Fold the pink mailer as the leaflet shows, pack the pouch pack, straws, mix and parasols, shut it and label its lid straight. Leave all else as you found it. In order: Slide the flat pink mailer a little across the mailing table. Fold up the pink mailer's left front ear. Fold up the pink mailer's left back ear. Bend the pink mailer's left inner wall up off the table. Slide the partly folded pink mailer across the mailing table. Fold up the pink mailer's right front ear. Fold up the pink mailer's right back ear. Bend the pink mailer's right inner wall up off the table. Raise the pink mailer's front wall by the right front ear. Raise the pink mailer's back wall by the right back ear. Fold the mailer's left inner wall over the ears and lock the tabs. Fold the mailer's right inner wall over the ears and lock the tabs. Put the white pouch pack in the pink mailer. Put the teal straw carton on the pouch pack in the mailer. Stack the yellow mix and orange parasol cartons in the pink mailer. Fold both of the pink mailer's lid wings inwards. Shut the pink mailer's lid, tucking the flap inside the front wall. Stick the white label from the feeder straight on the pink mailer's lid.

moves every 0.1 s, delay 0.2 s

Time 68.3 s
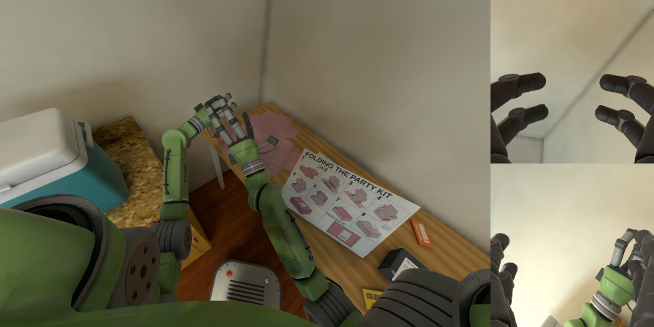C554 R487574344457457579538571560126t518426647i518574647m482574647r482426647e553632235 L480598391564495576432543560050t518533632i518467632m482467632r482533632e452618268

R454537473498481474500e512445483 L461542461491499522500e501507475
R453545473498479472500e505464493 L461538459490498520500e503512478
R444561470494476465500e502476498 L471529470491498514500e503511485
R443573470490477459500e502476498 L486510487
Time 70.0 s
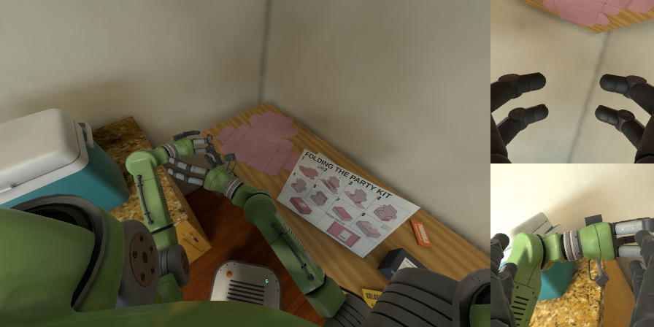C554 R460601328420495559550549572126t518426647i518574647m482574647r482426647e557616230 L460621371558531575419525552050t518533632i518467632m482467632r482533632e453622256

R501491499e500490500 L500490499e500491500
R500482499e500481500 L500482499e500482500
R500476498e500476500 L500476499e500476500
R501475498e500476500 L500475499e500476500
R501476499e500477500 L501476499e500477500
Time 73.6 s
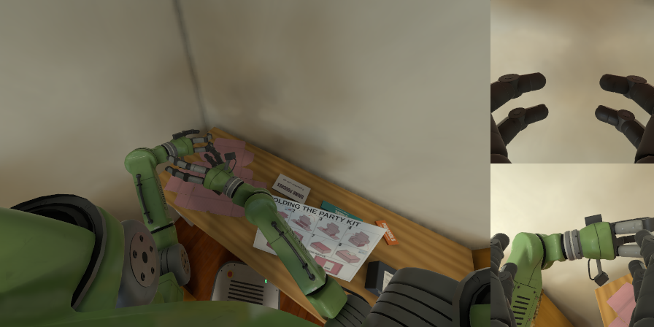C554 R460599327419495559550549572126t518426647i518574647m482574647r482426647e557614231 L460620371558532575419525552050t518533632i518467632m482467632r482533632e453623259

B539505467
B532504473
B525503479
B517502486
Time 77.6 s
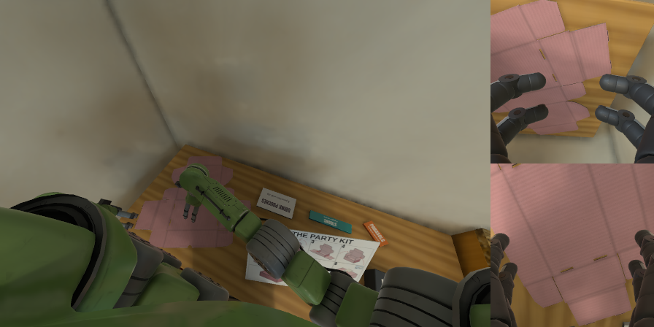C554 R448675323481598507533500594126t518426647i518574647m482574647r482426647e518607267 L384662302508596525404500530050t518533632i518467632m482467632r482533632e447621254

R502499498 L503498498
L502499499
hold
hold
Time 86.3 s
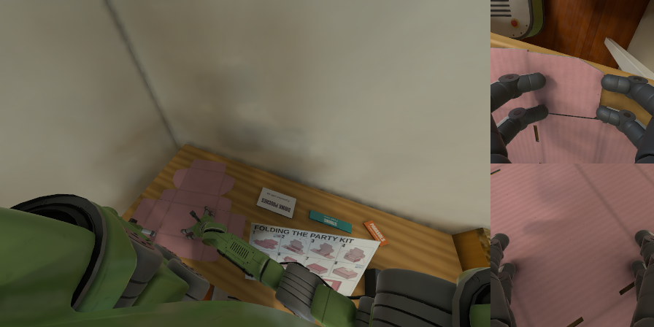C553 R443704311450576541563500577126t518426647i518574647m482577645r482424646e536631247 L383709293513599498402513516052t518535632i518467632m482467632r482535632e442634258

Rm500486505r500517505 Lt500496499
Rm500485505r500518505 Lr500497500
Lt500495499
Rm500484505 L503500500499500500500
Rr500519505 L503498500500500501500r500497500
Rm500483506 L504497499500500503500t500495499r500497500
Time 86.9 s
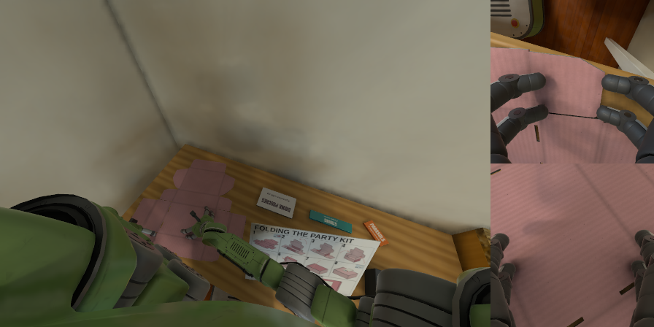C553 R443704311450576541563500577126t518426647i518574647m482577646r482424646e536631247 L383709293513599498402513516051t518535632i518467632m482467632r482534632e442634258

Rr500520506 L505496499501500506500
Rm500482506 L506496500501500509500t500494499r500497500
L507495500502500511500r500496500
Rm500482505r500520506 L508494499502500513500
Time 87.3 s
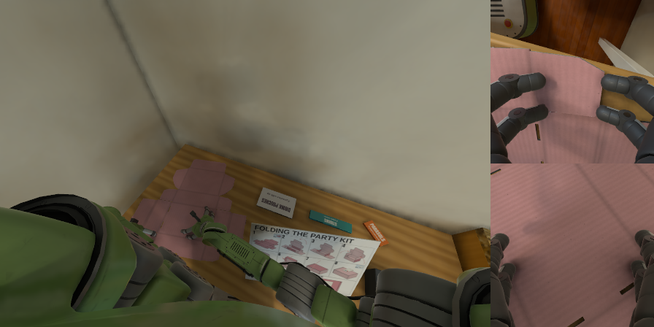C553 R443704311450576541563499578126t518426647i518574647m482576646r482425646e536631247 L383708293504600499401504516051t518534633i518467632m482467632r482534632e447635256

Rm500482505 L509493499502500515500t500494498
Rm500481505 L510493499503500517500t500494498r500496499
L511493498503501514500t500493498
L512492498501501509500
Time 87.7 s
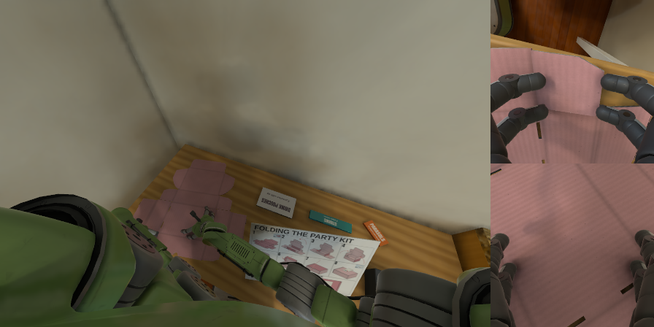C553 R443704311450576541563499578126t518426647i518574647m482575646r482426646e536631247 L385704293482598503403481516051t519534633i518467632m482467632r482534633e460636248

L506492499500500505500t500493497
Rr500519506 L494493502
L486498503499500496500
Rr500520506 L483504504498500488500t500501500r500501500
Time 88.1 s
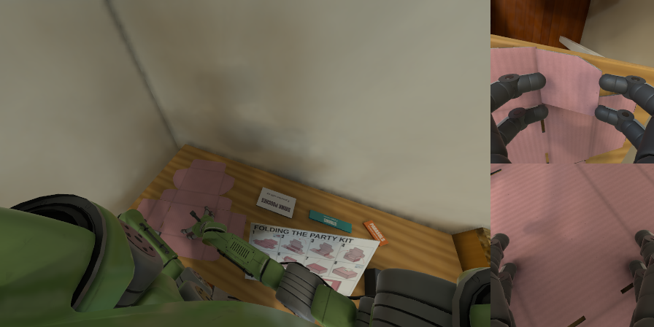C553 R442704311450576541563499578126t518426647i518574647m482574646r482426646e535631247 L385700293473596504405472516046t519529631i518467632m482467632r482531632e464635245

Rr500520506 L486511504497500483500t500504502r500502500
Rm500483505 L489515503497500482500t500505502r500503500
L494516501497500482500
L498515500497500482500
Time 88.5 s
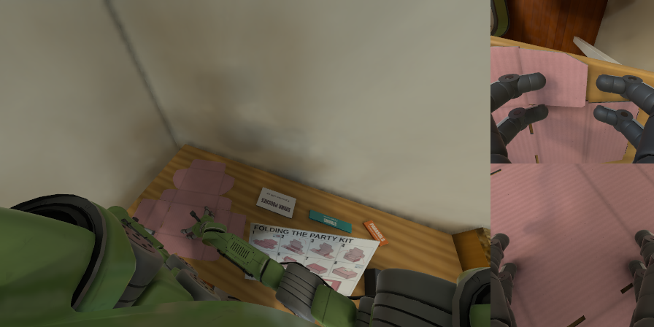C553 R443704311450576541563499578126t518426647i518574647m482574646r482426647e536631247 L380704293494600501402494517048t519531632i518467632m482467632r482532632e450635254

L504510500497500485500
L510502499498500491500
L512495498499500495500
L510488499499500497500
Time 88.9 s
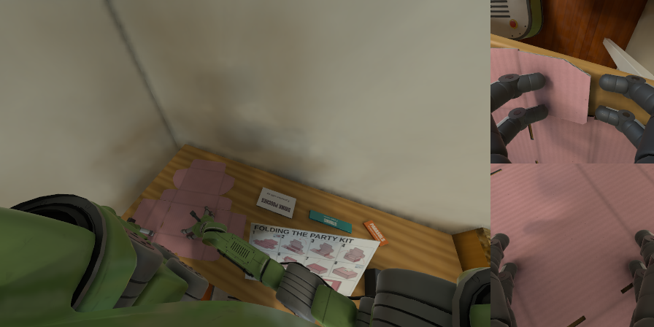C553 R443704311450576541563499578126t518426647i518574647m482574646r482426647e536631247 L382709293515599497403516517049t519533632i518467632m482467632r482533632e440634259

Rm500483506 L510483499499500497500
L512480499
L517480498500500497500
Rm500483505 L523481497499500496500
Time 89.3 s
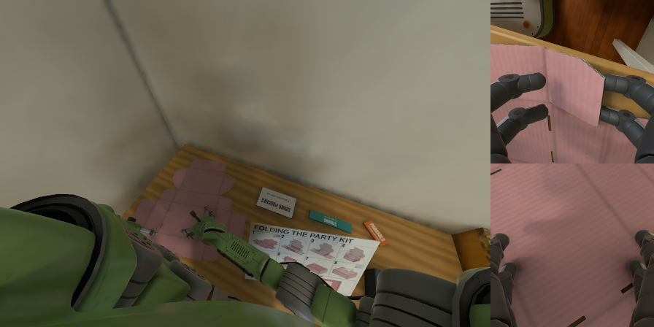C553 R443704311450576541563499578126t518426647i518574647m482574647r482426647e536631247 L387702292519598497403519516049t519533632i518467632m482467632r482533632e442631258

L527485496499500495500r500499500
L529491495499500495500
L529496495499500493500
L529500496498500491500
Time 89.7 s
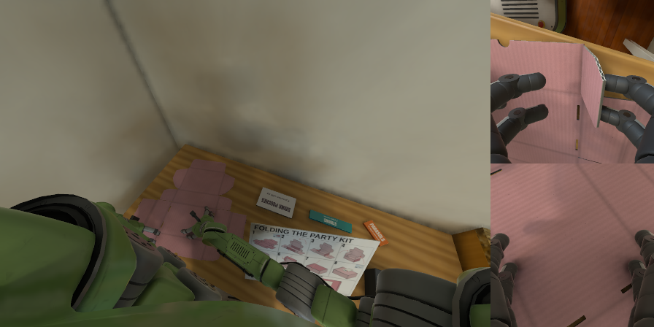C553 R443704311450576541563499578126t518426647i518574647m482574647r482426647e536631247 L398695290525597496405525516050t519533632i518467632m482467632r482534632e448628255

L526505497498500489500
Rm500483504 L523511497498500489500
L518515497498500491500
Rr500519505 L511517499499499494500
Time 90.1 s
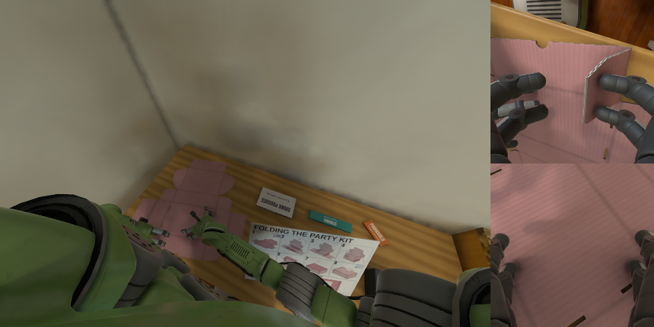C553 R443704311450576541563499578126t518426647i518574647m482574647r482426647e536631247 L409697289538592493409539516050t519533632i518467632m482467632r482533632e450626254

L505516500
Rm500484505 L502514500500500499500
L497498501500501502500
L491473502501500506500
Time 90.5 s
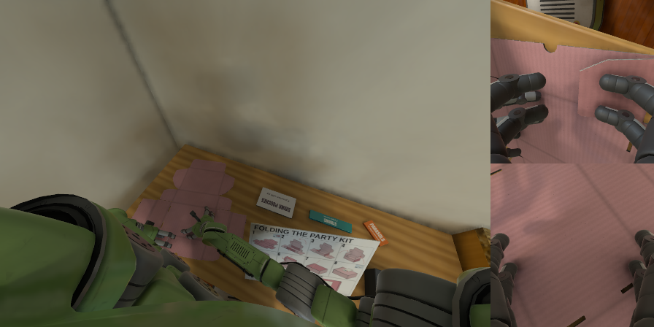C553 R443704311450576541563499578126t518426647i518574647m482574646r482426647e536631247 L413703288543590493411544515049t519532632i518467632m482467632r482532632e450628254

L484459505502500509500
L478460510502500511500
L475472519501500511500
L473487531501500509500
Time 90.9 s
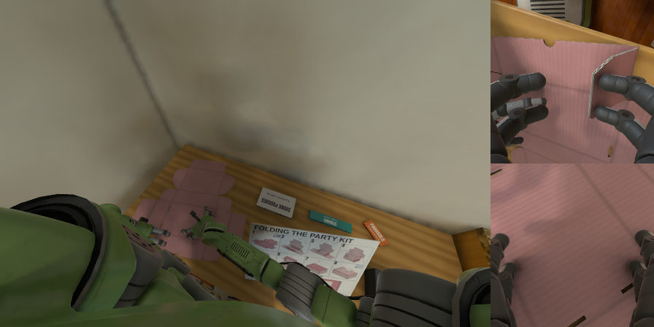C553 R442704311450576541563499578126t518426647i518574647m482574647r482426647e535631247 L406689290532595495407532516049t519533632i518467632m482467632r482532632e451624254

L473498540501500507500
L475504544501500506500
L480506546501500505500
Rr500518505 L486508547501500504500
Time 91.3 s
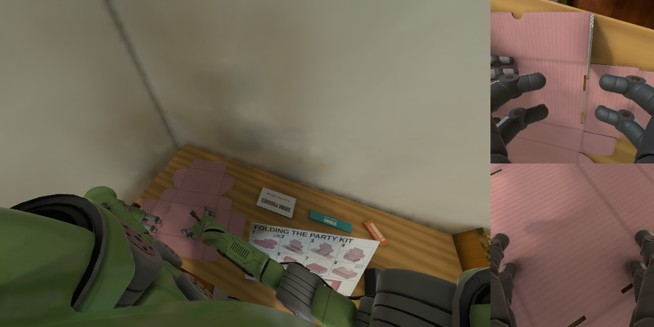C553 R443704311450576541563499578126t518426647i518574647m482574647r482426647e536631247 L394687305521598496404521516049t519533632i518467632m482467632r482532632e442624261

L492510548501500503500
L498513549501500503500
L502514550501500503500
L504515551
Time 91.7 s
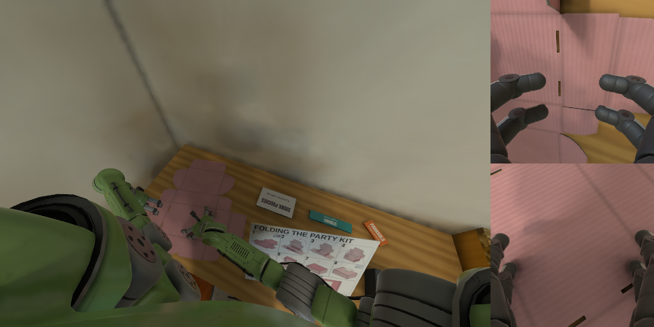C553 R443704311450576541563499578126t518426647i518574647m482574647r482426647e536631247 L390691326517599496403517516049t519533632i518467632m482467632r482532632e433624273

L503517548501500502500
L501522542
L499525529
L498525514
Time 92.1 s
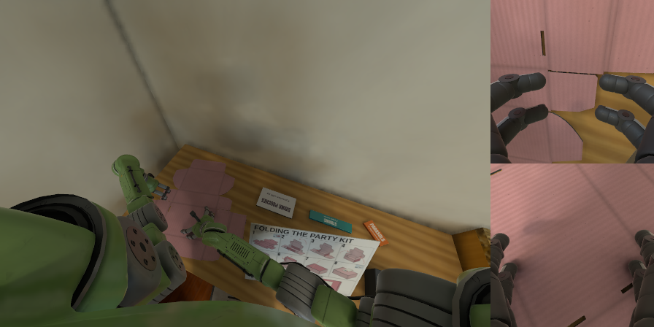C553 R443704311450576541563499578126t518426647i518574647m482574647r482426647e536631247 L390699346515599496403515517049t519533632i518467632m482467632r482532632e427622288

L499523504502500501500
L501519500
L503513499
Rm500485505 L505506499
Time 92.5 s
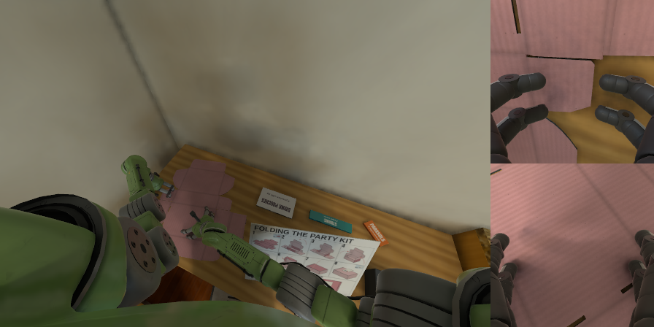C553 R443704311450576541563499578126t518426647i518574647m482574647r482426647e536631247 L390708349514599497402514517049t519533632i518467632m482467632r482532632e425623292

L506502499
L507501498
Rr500518505 L506501498r500501500
hold
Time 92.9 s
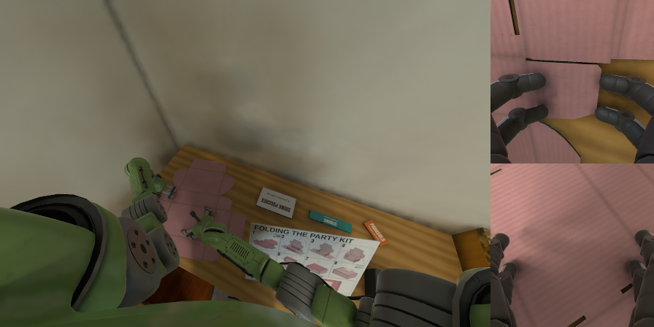C553 R443704311450576541563499578126t518426647i518574647m482574647r482426647e536631247 L392709349513599498402513517050t519534632i518467632m482467632r482534632e426624291

Lr500499500
L503502499r500498500
Rm500485504
Lt500497500r500497500
Rr500517505 L503500499499499500500
L503499499500499501500t500496499r500496500
L504499499500499503500
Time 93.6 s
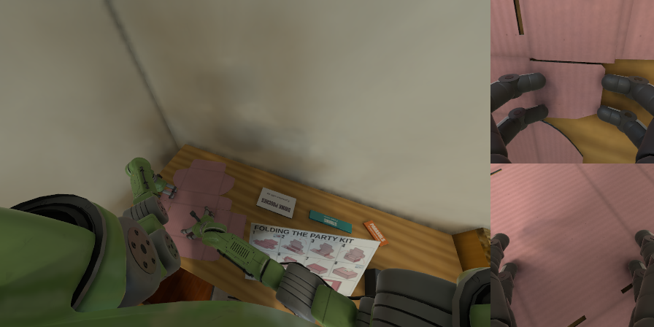C553 R443704311450576541563499578126t518426647i518574647m482574647r482426647e536631247 L392709349513599498402513517051t519535632i518467632m482467632r482535632e427625291

Re500507500 L505497499501499506500t500495499e505501497
L506496498501500508500
L507495497502500511500t500494498r500496499
Rm500486505 L508494497502500514500r500495499
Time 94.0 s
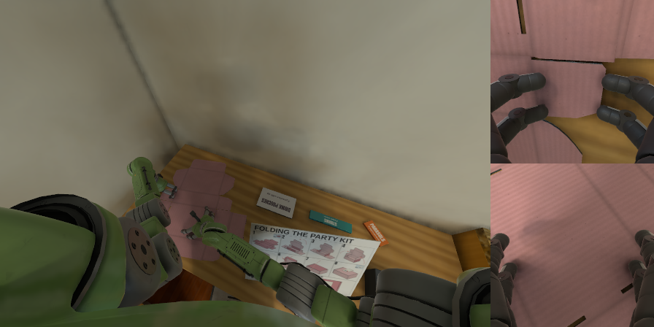C554 R443704311450576541563499578126t518426647i518574647m482574647r482426647e537632246 L393708349506600499401506515052t519535633i518467632m482467632r482534633e431625287

L509494497502500515500t500493498
L510495497502500516500r500497499
L510494497502499514500t500492497r500501500
L511493497501499510500t500491497r500502500
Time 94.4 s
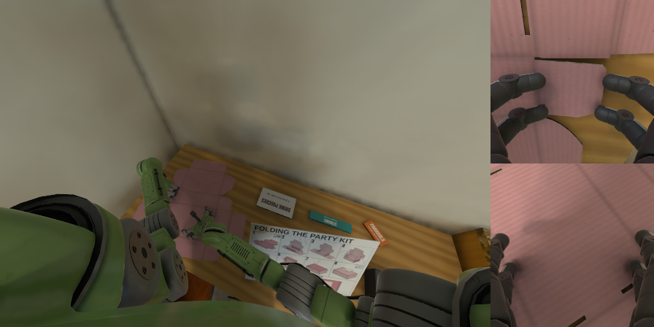C553 R443704311450576541563499577126t518426647i518574647m482574647r482426647e536632246 L394705349485599503402485516053t518536633i518467632m482467632r482531632e441630280

Rm500486504 L505493498500500505500t500490496r500502500
Rr500516505 L494493500
L486498502499499496500t500491497
L484504504498499489500t500501501
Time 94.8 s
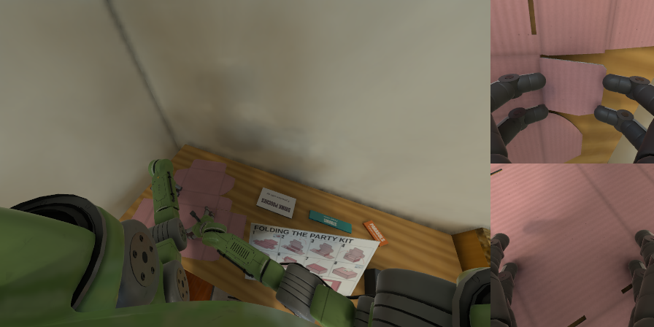C553 R443704311450576541563499577126t518426647i518574647m482574647r482427647e536633247 L396701349473596504405472516048t518531631i518467632m482467632r482532632e443630277

L486512502497500483500t500505502
L489515502497500481500t500506502
L494516501497500481500
L498515501497500482500
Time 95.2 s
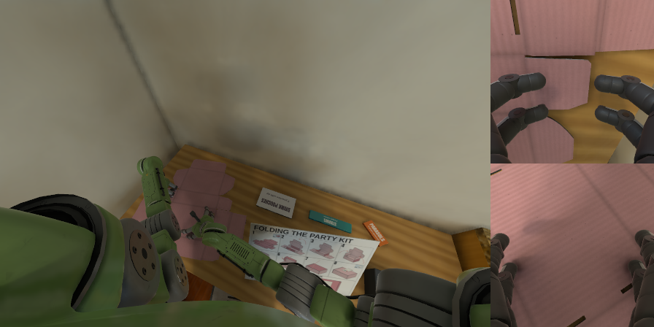C553 R443704311450576542563499577126t518426647i518574647m482573647r482426647e536633246 L390704349490600501402490516047t518530631i518467632m482467632r482532632e433626286

Rm500487504 L503510499498500485500
L510502498499500491500
L513495498499500495500
Rr500516504 L511488498499500497500
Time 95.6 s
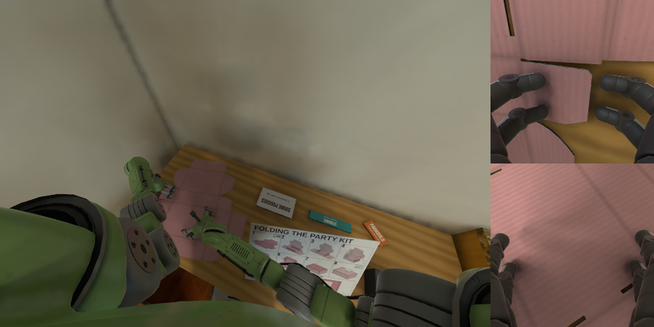C554 R443704311450576541563499577126t518426647i518574647m482574647r482426647e536632246 L391709349515599497402515516049t518533632i518467632m482467632r482532632e425622292

L509483499500500498500
L512481498500499497500
L517480497499500497500
Rr500515505 L523480496499500497500
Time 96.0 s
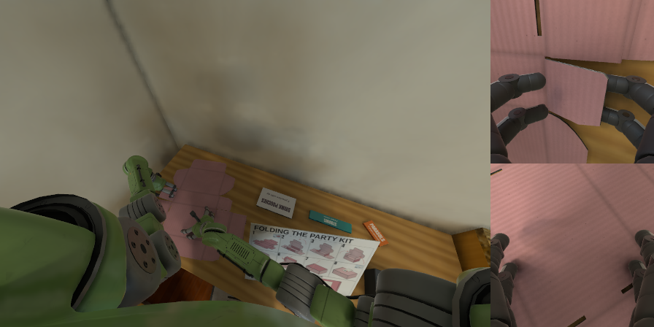C553 R443704311450576541563499577126t518426647i518574647m482574647r482426646e536633246 L396704348519598497403519516049t518533632i518467632m482467632r482533632e427621290

Rm500487504 L528484496499500496500
L530490496499500495500
L529496496499500493500
L528501496498500491500t500500501
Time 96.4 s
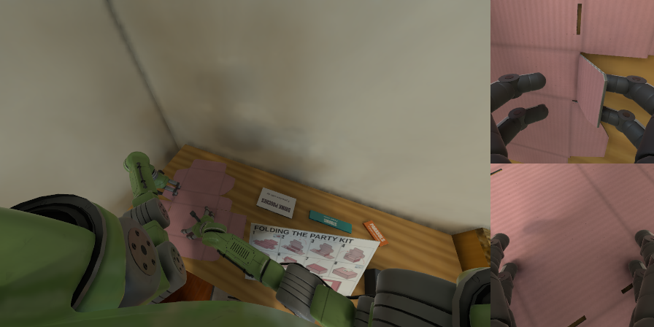C553 R443704311450576541563499577126t518426647i518574647m482574647r482426647e536633247 L406696347524597496404524515050t518533632i518467632m482467632r482533632e433620286

L526505496498500489500r500500501
L523510496498500489500
L518514497498500491500t500499500
L511517498499500494500
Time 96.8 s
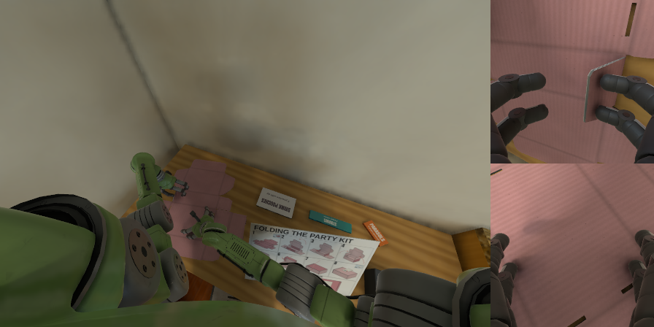C553 R443704311450576541563499577126t518426647i518574647m482574647r482426647e536633246 L418697345536593494408537514050t518534633i518467632m482467632r482533632e434620285

L505516500r500500499
Rm500488504 L502514500500500499500
L497498501500500502500
L490473502501500506500
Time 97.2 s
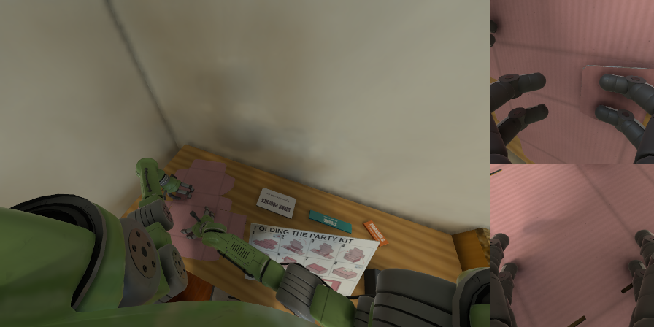C553 R443704311450576541563499577126t518426647i518574647m482574647r482426647e536633246 L422703344543590493411544514049t518533632i518467632m482467632r482533632e433622287

L482458502502500510500t500501499
L475459500502500512500
Rr500514505 L466471495501500511500
Rr500514504 L458486488501500508500
